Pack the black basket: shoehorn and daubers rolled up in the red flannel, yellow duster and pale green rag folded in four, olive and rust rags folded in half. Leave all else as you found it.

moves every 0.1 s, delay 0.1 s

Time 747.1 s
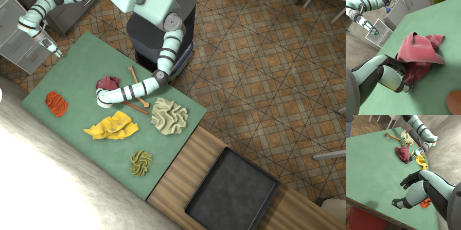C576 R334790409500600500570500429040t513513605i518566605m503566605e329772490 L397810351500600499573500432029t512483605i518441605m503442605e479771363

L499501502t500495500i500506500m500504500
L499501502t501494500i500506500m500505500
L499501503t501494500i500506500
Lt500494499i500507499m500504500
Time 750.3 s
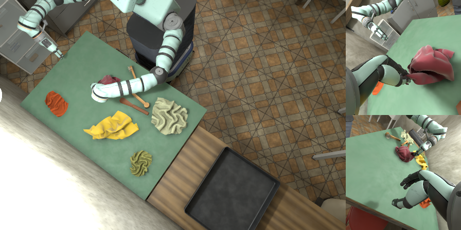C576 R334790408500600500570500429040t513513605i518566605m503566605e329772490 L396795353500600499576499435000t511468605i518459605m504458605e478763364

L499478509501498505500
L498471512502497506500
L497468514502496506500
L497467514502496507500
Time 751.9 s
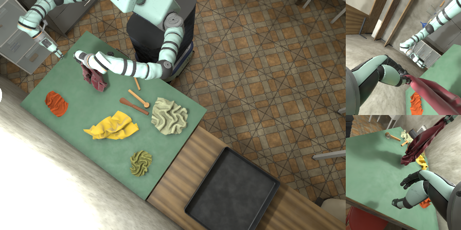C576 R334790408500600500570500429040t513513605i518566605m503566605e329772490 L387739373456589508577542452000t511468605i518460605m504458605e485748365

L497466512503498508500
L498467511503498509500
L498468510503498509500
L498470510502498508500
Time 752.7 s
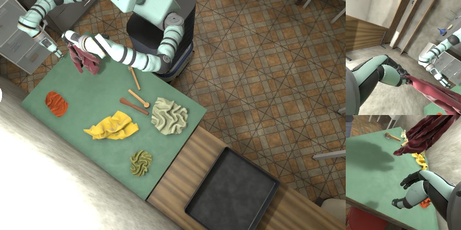C576 R334790408500600500570500429040t513513605i518566605m503566605e329772490 L384716381439578511569560459000t510468605i518460605m504458605e482741368

hold
hold
hold
L502498501
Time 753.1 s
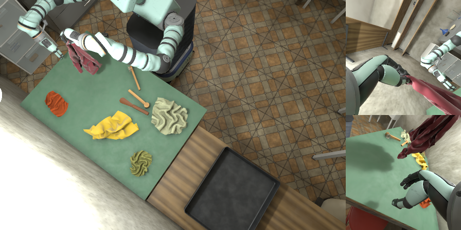C576 R334790408500600500570500429040t513513605i518566605m503566605e329772490 L384715381438578511568560459000t510468605i518460605m504458605e482741368

hold
hold
hold
L502498500
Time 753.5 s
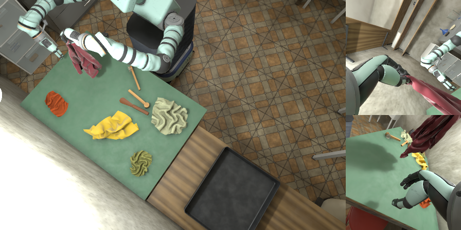C576 R334790408500600500570500429040t513513605i518566605m503566605e329772490 L384715381438578511568560459000t510468605i518460605m504458605e482741368

hold
hold
L502499501
hold
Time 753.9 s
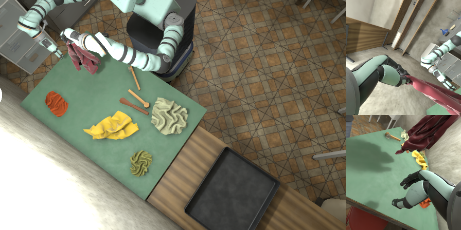C576 R334790408500600500570500429040t513513605i518566605m503566605e329772490 L384715381438578511568560459000t510468605i518460605m504458605e482741368

hold
hold
hold
hold
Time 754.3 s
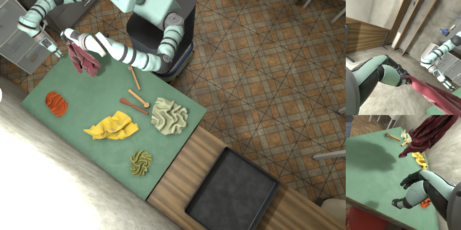C576 R334790408500600500570500429040t513513605i518566605m503566605e329772490 L384715381438578511568560459000t510468605i518460605m504458605e482741368

hold
hold
hold
hold
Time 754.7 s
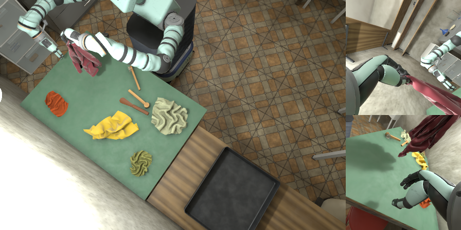C576 R334790408500600500570500429040t513513605i518566605m503566605e329772490 L384715381438578511568560459000t510468605i518460605m504458605e482741368

hold
hold
hold
hold
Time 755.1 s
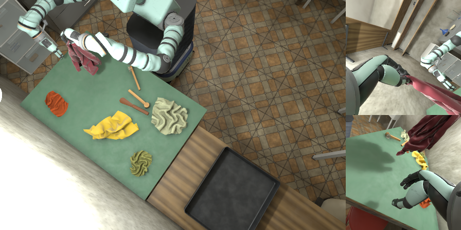C576 R334790408500600500570500429040t513513605i518566605m503566605e329772490 L384715381438578511568560459000t510468605i518460605m504458605e482741368

hold
hold
hold
hold
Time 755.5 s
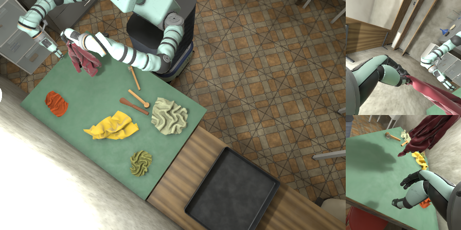C576 R334790408500600500570500429040t513513605i518566605m503566605e329772490 L384715381438578511568560459000t510468605i518460605m504458605e482741368

hold
hold
hold
hold
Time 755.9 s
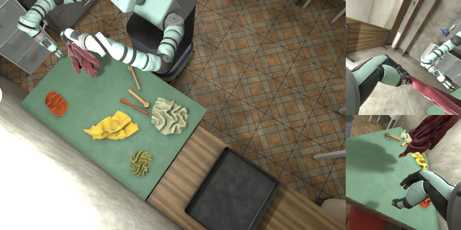C576 R334790408500600500570500429040t513513605i518566605m503566605e329772490 L384715381438578511568560459000t510468605i518460605m504458605e482741368

hold
hold
hold
hold
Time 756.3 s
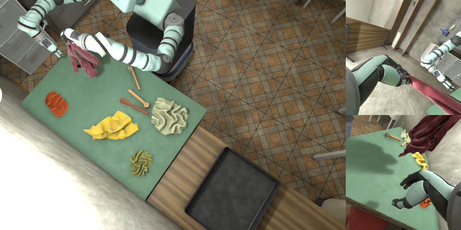C576 R334790408500600500570500429040t513513605i518566605m503566605e329772490 L384715381438578511568560459000t510468605i518460605m504458605e482741368

hold
hold
hold
hold
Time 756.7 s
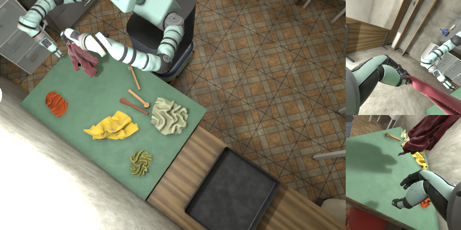C576 R334790408500600500570500429040t513513605i518566605m503566605e329772490 L384715381438578511568560459000t510468605i518460605m504458605e482741368

hold
hold
hold
hold
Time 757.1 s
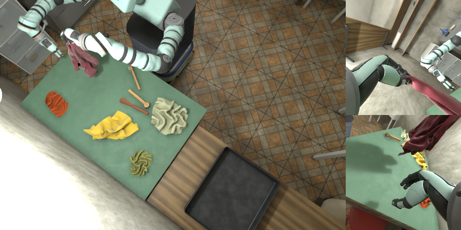C576 R334790408500600500570500429040t513513605i518566605m503566605e329772490 L384715381438578511568560459000t510468605i518460605m504458605e482741368

hold
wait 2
L491501506e493499503
L481504512500499499500
L475506515
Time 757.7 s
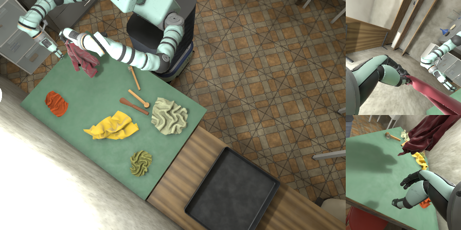C576 R334790408500600500570500429040t513513605i518566605m503566605e329772490 L380716383439578510569560459000t510468605i518460605m504458605e480740370

L473507515500498499500
L473507515
L474508515499499500500
L475511515499498499500
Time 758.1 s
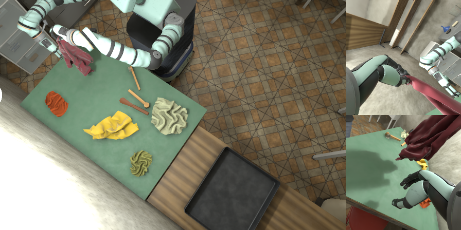C576 R334790408500600500570500429040t513513605i518566605m503566605e329772490 L367721390440579509571558460000t510468605i518460605m504458605e470739373

L478515513499498498500
L489521506498500495500
L500527499498502492500e495507499
L507530496498502491500
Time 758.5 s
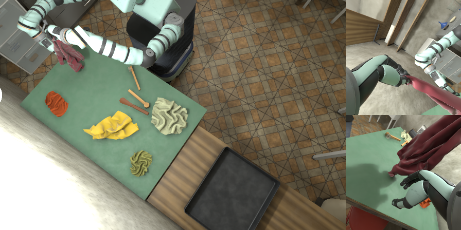C576 R334790409500600500570500429040t513513605i518566605m503566605e329772490 L361731392446584507575552459000t510468605i518460605m504458605e465740375

L510529494498502491500
L513527493498502491500
L516526491499502492500
L518524489499502493500
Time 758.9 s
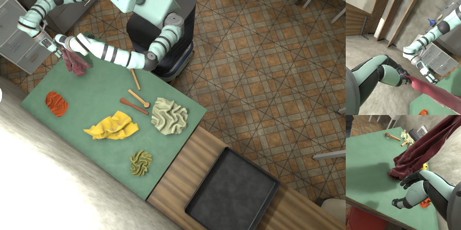C576 R334790409500600500570500429040t513513605i518566605m503566605e329772490 L366744389458590506580541456000t510468605i518460605m504458605e469745371

L520523488498502494500
L521522489498502494500
L520522489499502493500
L519523488499502493500e511508494
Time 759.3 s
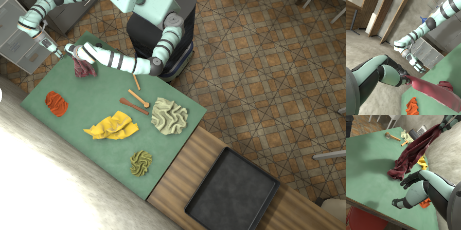C576 R334790408500600500570500429040t513513605i518566605m503566605e329772490 L375755384466594505582532453000t510468605i518460605m504458605e475749367

L520523488498502494500
L520522488498501494500
L520522488499501493500
L519523489499502493500
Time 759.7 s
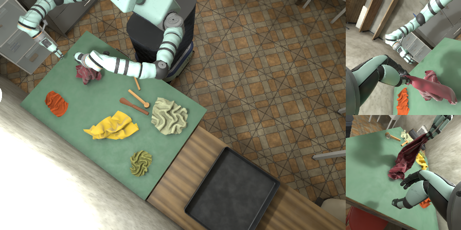C576 R334790408500600500570500429040t513513605i518566605m503566605e329772490 L383766378475597504584523450000t510468605i518460605m504458605e481753365

L519523488498502494500
L520523489499502494500
L520522488499501494500
L520522488499501494500
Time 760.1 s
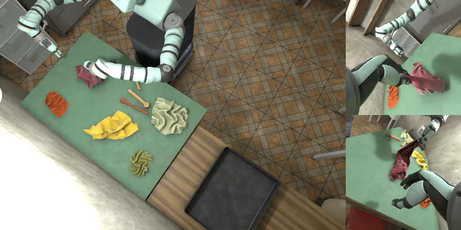C576 R334790408500600500570500429040t513513605i518566605m503566605e329772490 L392777373484599502584515448000t510468605i518460605m504458605e487757363

L520523489499501494500
L520522489499501494500
L520522489499501494500e509506498
L519521489499500494500
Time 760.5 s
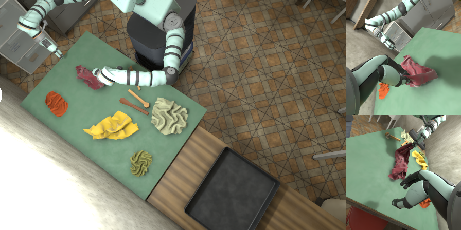C576 R334790408500600500570500429040t513513605i518566605m503566605e329772490 L401788367493600501584507447000t510468605i518460605m504458605e493760361

L517519490499501495500
L515516492499501496500
L512513494499500496500
L507507496
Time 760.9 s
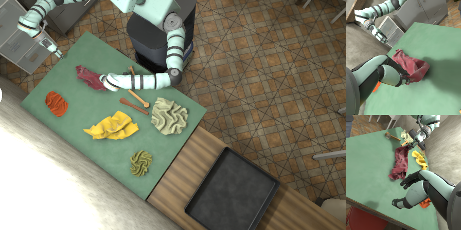C576 R334790408500600500570500429040t513513605i518566605m503566605e329772490 L407796363499600500584501446000t510468605i518460605m504458605e497762361

hold
hold
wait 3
L500499501
hold
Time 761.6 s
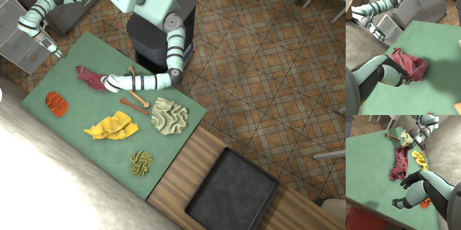C576 R334790408500600500570500429040t513513605i518566605m503566605e329772490 L407796363500600500584500446000t510468605i518460605m504458605e497763361

hold
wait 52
R509498493500499500500
R517499484500498500500
R522499478500497500500
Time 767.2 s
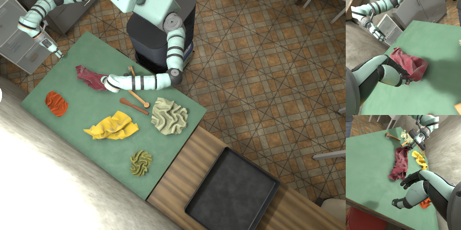C576 R336790406500600500571500430040t513513605i518566605m503566605e330773486 L407796363500600500584500446000t510468605i518460605m504458605e497763361

R525499477500497500500
R526499476499497500500
R526499476499496500500
R525500476500497500500
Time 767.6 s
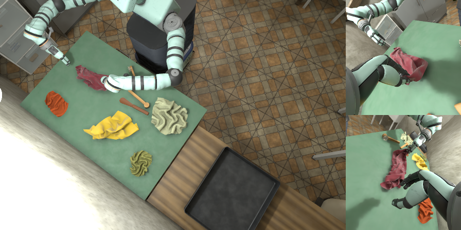C576 R347791395500600500574500433040t513513605i518566605m503566605e333773475 L407796363500600500584500446000t510468605i518460605m504458605e497763361

R525499476500497500500
R525499476499497500500
R525500476499497500500
R525501477499497501500
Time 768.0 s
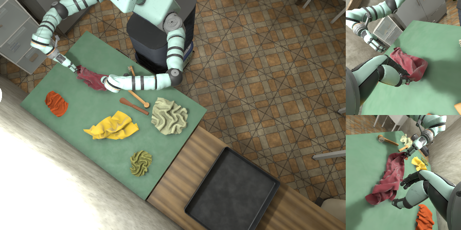C576 R358791384500600500578500437040t513513605i518566605m503566605e339773463 L407796363500600500584500446000t510468605i518460605m504458605e497763361

R524505478499497501500
R521513481499497500500
R517521485499497500500
R512524489
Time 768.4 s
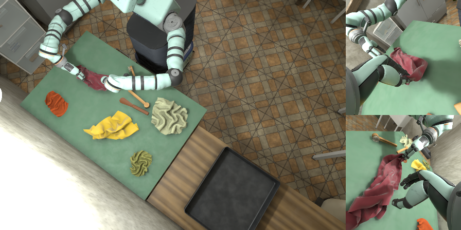C576 R367796374500600500581500441040t513513605i518566605m503566605e345776454 L408796363500600500584500446000t510468605i518460605m504458605e497763361

R509524493500499500500
R505521497
R502518500
R501514501
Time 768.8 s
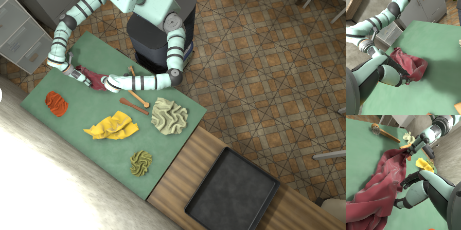C576 R370806371500600500582500442040t513513605i518566605m503566605e347782453 L408796363500600500584500446000t510468605i518460605m504458605e497763361

R501510501
R501504501
hold
hold
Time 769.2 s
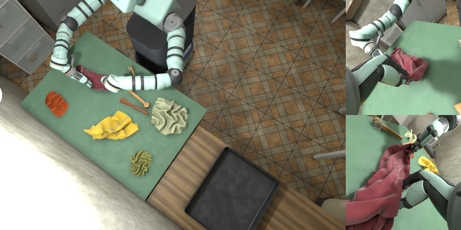C576 R371810371500600500582500442040t512513605i518565605m503565605e347783453 L408796363500600500584500446000t510468605i518460605m504458605e497763361

hold
Ri500501500
Rt500502500i500499500m500499500
Rt500505500i500495500m500495500
R501501500
R502501500t500505500i500495500m500495500
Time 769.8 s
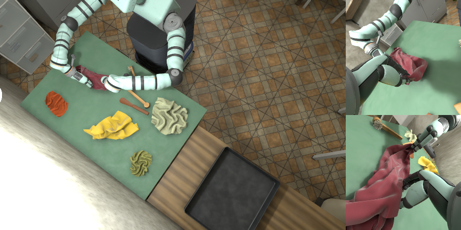C576 R371810371500600500582500442035t512514605i518563605m503562605e348783453 L408796363500600500584500446000t510468605i518460605m504458605e497763361

R502501500t500505500i500495500m500495500
R502501500t500505500i500495500m500495500
R502501500t500505500i500495500m500495500
R503501500t501506500i500494500m500495500
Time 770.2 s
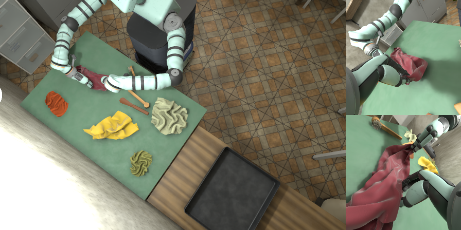C576 R372810370500600500582500442027t512517605i517559606m503556605e348783452 L408796363500600500584500446000t510468605i518460605m504458605e497763361

R503501500t501506500i500494500m500495500
R502501499t501507500i500494500m500495500
R502501499t500507499i500494499m500495500
R502501500t500507499i500493499m500495500
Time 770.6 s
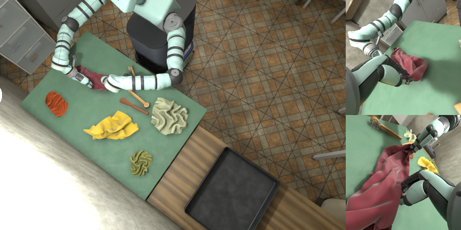C576 R373810369500600500582500442016t513522605i517552606m503550605e349783451 L408796363500600500584500446000t510468605i518460605m504458605e497763361

R501501501t500507499i500494500m500495500
Rm500495500
Rt500506500i500495500m500495500
Rt500505500i500494500m500495500
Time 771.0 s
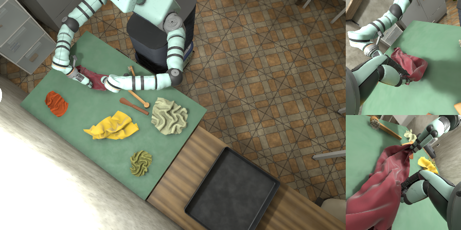C576 R373810369500600500582500442005t512528604i517547606m503544605e349783451 L408796363500600500584500446000t510468605i518460605m504458605e497763361

Rt500505500i500494499m500495500
Rt500506500i500494499m500495500
Rt500507499i500494498m500499499
Rt501512496i499492497m501495497
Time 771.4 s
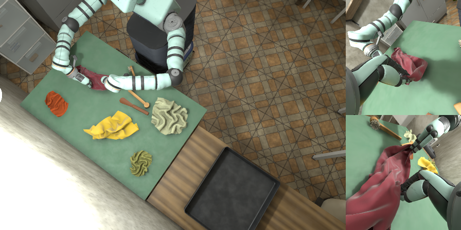C576 R373810369500600500582500442000t512530606i518543606m503541606e349783451 L408796363500600500584500446000t510468605i518460605m504458605e497763361

Rt503526489i498484493m501490495
R499500502t505535480i497477487m502486492
R500499502t505536480i497476486m500485492
R500499501
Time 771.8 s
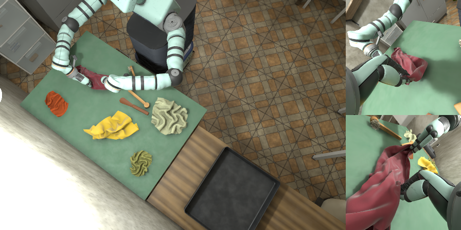C576 R373810369500600500582500442000t513531605i518542605m504540606e349783451 L408797363500600500584500446000t510468605i518460605m504458605e497763361

R500498502i497477487
R497492505499499500500 L499495500500501501500
R494484508499500499500 L498491499501501502500
R492480511499500498500 L497489500501500502500
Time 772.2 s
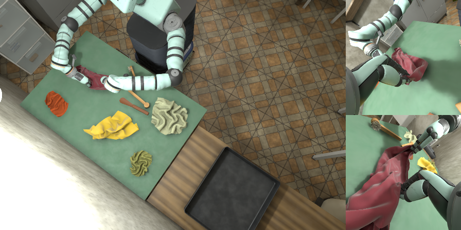C576 R372807371500600499582499442000t513531605i518542605m504539605e347782453 L407795362499600501584502445000t510468605i518460605m504458605e497763361

R492479512 L496488500501499502500
R492480512499500499500 L495488500501500502500
R491480512499500499500 L494488501501500502500
R490481513499500498500 L494488503501500502500
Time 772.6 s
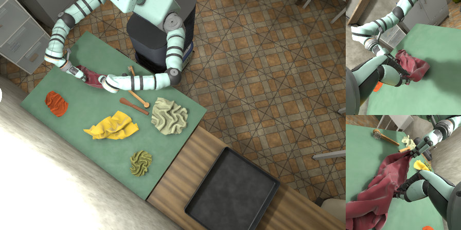C576 R368798375502600498582497442000t513531605i518542605m504539605e344778457 L405790362496600502584505446000t510468605i518460605m504458605e495761361

R491482514498500498500 L494489503500500502500
R491483514498501499500 L494491503500500502500
R490483515498501499500e492493512 L493491504500500502500
R490483515498501499500 L493490505500500503500
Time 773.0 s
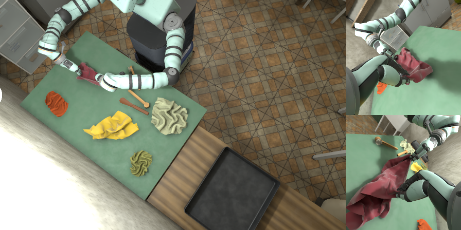C576 R363791381504600494581493442000t513531605i518542605m504539605e339776463 L401786363493600503584508446000t510468605i518460605m504458605e492760361

R491484516498501499500 L493489505500500503500
R491484516498500498500 L492489505500500502500
R490484515498500498500 L492489505500500502500
R490484515498501499500 L492489504500500503500
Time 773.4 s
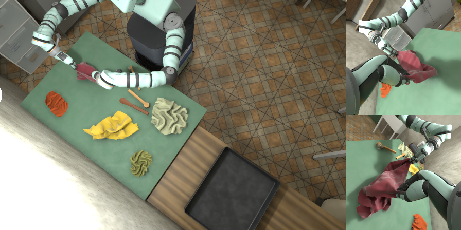C576 R359785387506599491580489441000t513531605i518542605m504539605e336773469 L397782365489599503583511446000t510467605i518460605m504458605e490759362

R490483515498501499500 L492489504
R491484514498500499500 L493490505500500502500
R493486513498500499500 L494491505500500502500
R495491509 L497494502
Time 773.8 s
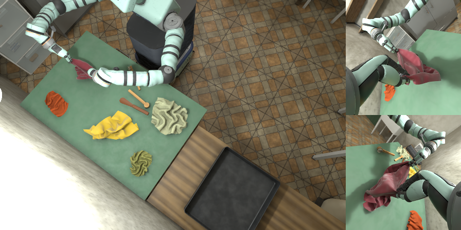C576 R355778393508599487580486441000t513531605i518542605m504539605e333771475 L394778366486599503583514446000t510467605i518460605m504457606e487758362

L500497501
hold
Ri497476486
R501498501
R501498501 L501498501
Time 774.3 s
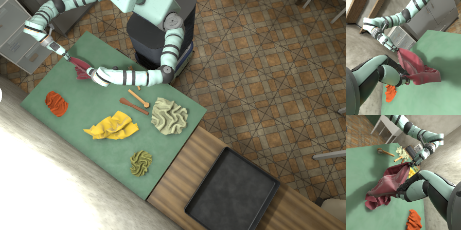C576 R354778394508599487580486441000t513531605i518542605m504539605e333771475 L393778367486599503583514446000t510467605i518460605m504457606e486758362

hold
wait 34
R496488499497501500500 L497489498498499503500
R491478496495501501500 L493478495497499505500
R488472495493501501500 L490471494497499506500e488490504
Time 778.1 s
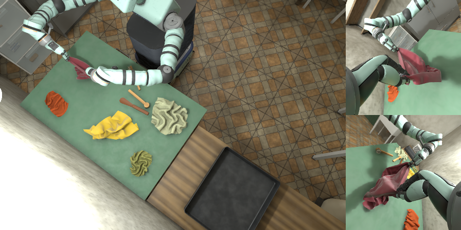C576 R352773393507598483579484441000t513531605i518542605m504539605e333769475 L391773365482598501583516446000t510467605i518460605m504457606e485756363

R487469495492501501500 L489469493496498507500e489488505
R486468495492501501500 L488468493496498508500
R486468494492501501500 L489467492496498508500
R486469493492502502500 L489469492496498507500
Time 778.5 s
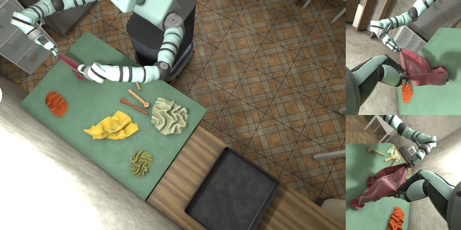C576 R346760389507596472578478442000t513531605i518542605m504539605e335763472 L385760361472596495582522447000t510467605i518460605m504457606e481751365

R486468493492502502500 L488469491496498507500
R487468492492501502500 L488468491495498508500
R488468491492501503500 L489468490495498507500
R488469491492501503500 L490469489495498506500
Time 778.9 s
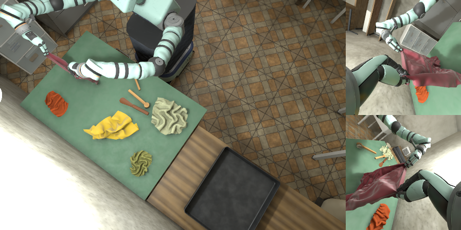C576 R339746385504592461578473444000t513531605i518542605m504539605e339755467 L379746357462592489581527447000t510467605i518460605m504457606e474746369

R488470491492501503500 L489469489494498507500
R488471491493502503500 L490472490494498506500
R489474492493502503500 L492474491495498505500
R492477494494501503500 L493477492496498505500
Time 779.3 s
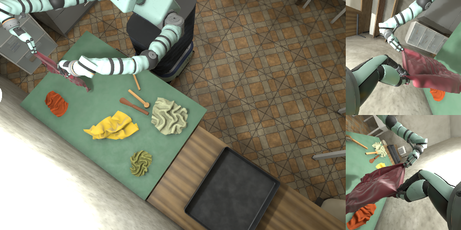C576 R333734380500587451578469446000t513531605i518542606m504539605e347744461 L374734352455587482579529447000t510467605i518460605m504456606e466739375

R494482496496501502500 L494482494497498504500
R499490499 L498490497498499503500
R503496502499501502500 L502496500
R502500502 L502499500499499500500
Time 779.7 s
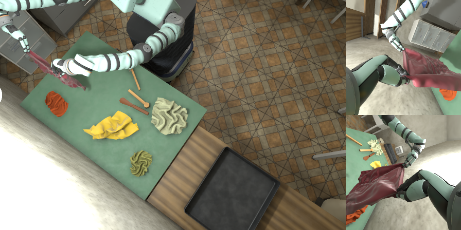C576 R331729378499585448579469447000t513531605i518542606m504539605e356733457 L372729350452585479579531447000t509467604i518460605m504456606e462736379

hold
hold
hold
hold
